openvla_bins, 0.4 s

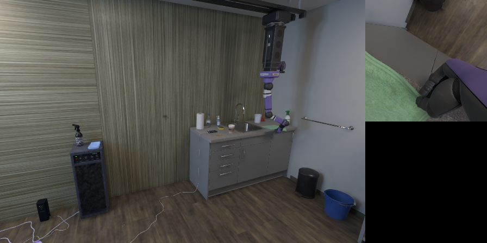R 1388 132 2648, -17 5 98, 14 99 -2, 0, tips 17 36 123, 21 50 119, 4 46 116, -12 48 115, -25 51 105. Base. Camera 772, 0 -97 -24

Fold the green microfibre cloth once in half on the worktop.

126 115 129 95 135 98 0 128 128 128 128 128 128 128 128 128 128 128 128 128 128 128 128 128 128
